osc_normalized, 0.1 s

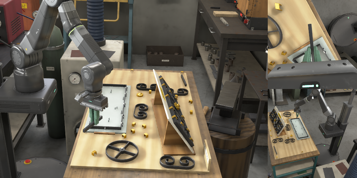R 447 -351 68, 1 1 -100, -89 46 0, 9. Base. Camera 641 -1632 858, -2 90 -44, 100 4 3

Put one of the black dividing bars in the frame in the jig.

[0.023, 0.125, 0.001, 0.004, 0.003, -0.112, 1.00, 0.000, 0.000, 0.000]
